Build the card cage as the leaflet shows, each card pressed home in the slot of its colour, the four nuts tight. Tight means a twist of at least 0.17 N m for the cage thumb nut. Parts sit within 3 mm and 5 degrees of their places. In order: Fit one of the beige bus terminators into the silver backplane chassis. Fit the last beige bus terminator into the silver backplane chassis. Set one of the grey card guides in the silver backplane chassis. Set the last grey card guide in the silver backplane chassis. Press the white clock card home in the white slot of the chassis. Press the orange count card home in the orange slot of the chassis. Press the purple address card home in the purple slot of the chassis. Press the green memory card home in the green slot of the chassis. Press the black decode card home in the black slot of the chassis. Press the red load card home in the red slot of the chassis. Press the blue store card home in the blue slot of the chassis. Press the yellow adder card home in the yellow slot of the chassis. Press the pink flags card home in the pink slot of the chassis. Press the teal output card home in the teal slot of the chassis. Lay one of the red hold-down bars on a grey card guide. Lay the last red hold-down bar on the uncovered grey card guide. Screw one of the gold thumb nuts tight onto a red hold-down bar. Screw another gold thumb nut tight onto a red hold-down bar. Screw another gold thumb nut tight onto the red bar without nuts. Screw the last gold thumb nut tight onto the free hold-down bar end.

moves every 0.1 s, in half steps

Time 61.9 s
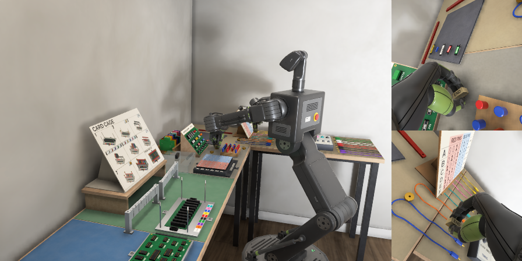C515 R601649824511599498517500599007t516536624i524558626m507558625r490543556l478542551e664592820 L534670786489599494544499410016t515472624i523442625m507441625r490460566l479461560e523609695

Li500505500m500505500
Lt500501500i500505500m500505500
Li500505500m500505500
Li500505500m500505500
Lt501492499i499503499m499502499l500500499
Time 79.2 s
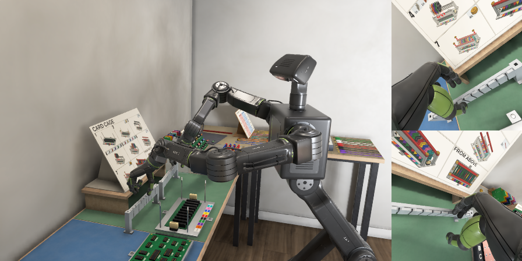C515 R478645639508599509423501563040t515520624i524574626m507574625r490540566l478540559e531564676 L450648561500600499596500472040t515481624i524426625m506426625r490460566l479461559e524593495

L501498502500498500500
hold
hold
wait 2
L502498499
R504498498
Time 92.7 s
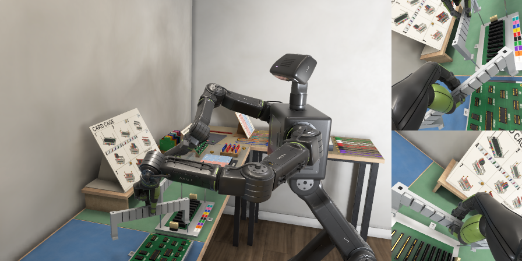C515 R477631568498600503405497531006t515535624i525556625m508557625r490542556l481536559e521561631 L467637507500600500534500406006t516466624i521443625m506445625r490460561l482465560e545592465

hold
hold
R502516504
R502538504
R502556504
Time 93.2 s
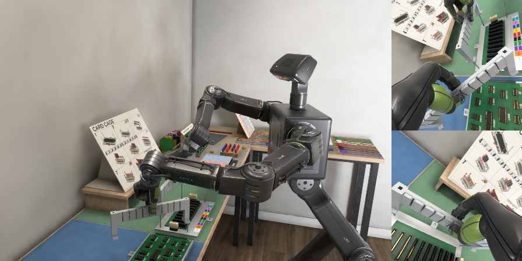C515 R477637569498600503405497531006t515535624i525556625m508557625r490542556l481536559e520563631 L467637507500600500534500406006t516466624i521443625m506445625r490460561l482465560e545592465

R504562503
R504564503
R504558503e490558494
R504546503e492554497
R502530504e496532497
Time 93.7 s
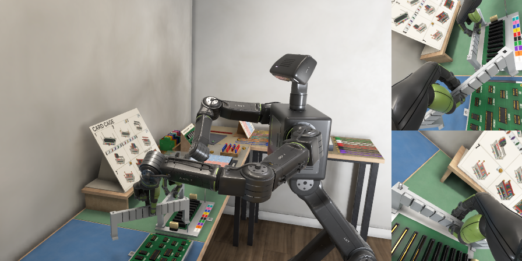C515 R477653569498600503405497531006t515535624i525556625m508557625r490542556l481536559e518575629 L467637507500600500534500406006t516466624i521443625m506445625r490460561l482465560e545592465

R501512502
hold
hold
hold
Rt504532485i495483493m497484492l500499501 L507496510500508500500
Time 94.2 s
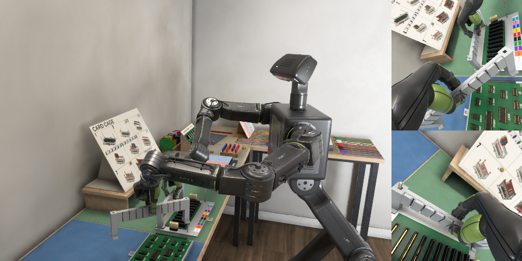C515 R477654569498600503405497531006t515535624i525556625m507557625r490542556l481536559e518577629 L468637507500600500534500406006t516466624i521443625m506445625r490460561l482465560e545592465

Rt501512497i498494498m499494498 L514494518500518500500
R504500503t500499500i500501500m501501500l500501500 L517490525500524500500
R505494504t501497500i501503500m504503500l500501499 L519490528500530500500
R505464504t501496499i501505499m501505499 L521488532500534500500
R503432510t500485499i500516499m501517499r500500503l500501500 L522488534499536498500
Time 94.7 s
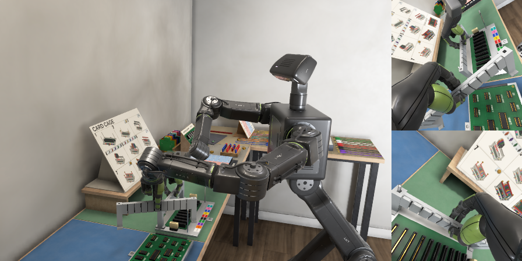C515 R477649569498600503405497531015t515531624i525560625m507561625r490542556l480536559e518575630 L472635514500600501507501400006t516466624i521443625m506445625r490460561l482465560e542593468

R510418542t500486500i499517500m500515500r500499504 L525488535500536500500
R520426578t500491500i499512500m500511500r500498507l500502501 L526488536500536500500e479492520
R521438602500498500500t500498500m499503500r500499504 L526488536500538500500
R516448613t500500501i499500500r500500504 L524488537500538500500
R507454618r500500502l500501500 L524490533499536498500
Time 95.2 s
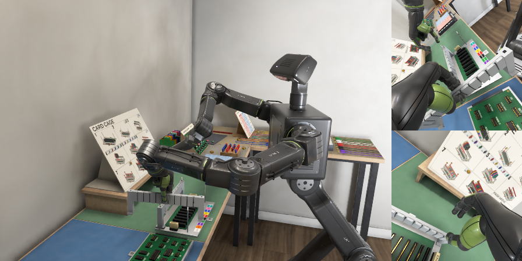C515 R481632593497600503405497530040t515519624i524574625m506575625r490541563l479538560e522561652 L478633523500600501472501404006t516466624i521443625m506445625r490460561l482465560e537592473

R500454617r500500502 L524490533500536500500
R492454615r500500502l500501500 L524490533500536500500
R486454613r500500502 L525490535500536500500
R479454612500498500500 L525490535500536500500
R472454611r500499501 L525488535498536501500
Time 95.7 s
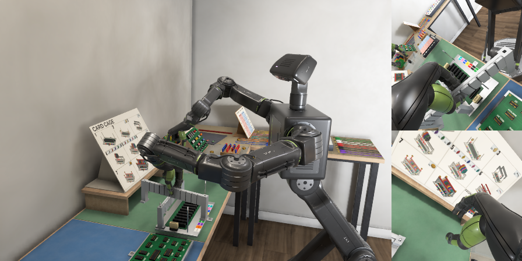C515 R477620624497600502404497529040t515519625i524574625m506575625r490541566l479539560e537558680 L484631531500600501441501419006t516466624i521443625m506445625r490460561l482465560e532592479

R465454610 L524488533498538501500
R459454609 L524490533499538498500e482488530
R455454604 L524490533499536498500e482488530
R451454602502498499500e528500524 L524490533500536500500e482494530
R446454600e516502514 L524492533500536500500e483486532
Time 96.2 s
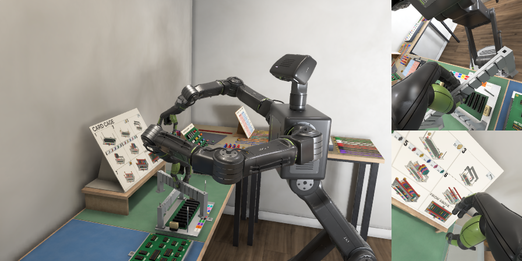C515 R465608653499600503404498529040t515519625i524574625m506575625r490540566l479539560e549559693 L490629541500600500417500445006t516466624i521443625m506445625r490460561l482465560e527590487

R442452597501498502500e505500506 L523490531500536500500e483478529
R440454597 L525492530500536500500e483470529
R437458596e495502494 L525492532502538499500e484466531
R437482591e471510479 L523492531500538500500e485464532
R438512581 L523492531500536500500e487462536
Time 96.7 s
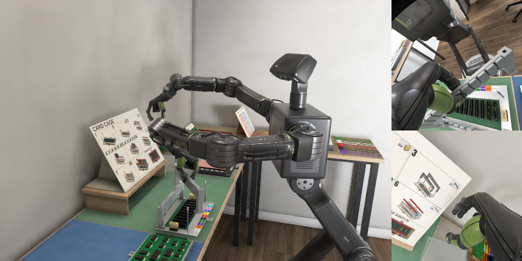C515 R449599677498600502404498528040t515519625i524574625m506575625r490540566l479539560e547560692 L496628549500600500403500474006t516466624i521443625m506445625r490460561l482465560e523581495

R460562552 L525494530500536500500e489470535
R482600523 L525490530500536500500e490468537
R496620509 L525490530500536500500e489476540
R498624505 L525492530500536500500e490480541
R496620502 L521492527500532500500e494476537
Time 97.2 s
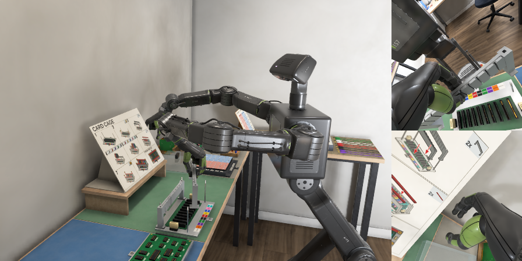C515 R442629686498600503404497528040t515519625i524574625m506575625r490540566l479539560e542571692 L502626558500600500401500511006t516466624i521443625m506445625r490460561l482465560e521574504

R496616502 L518494522500528500500e496482531
R498594501 L515494517502522499500e496488527
R501572502 L513496511500516500500e498490521
R501536502 L507494505500508500500e498492514
L504496500
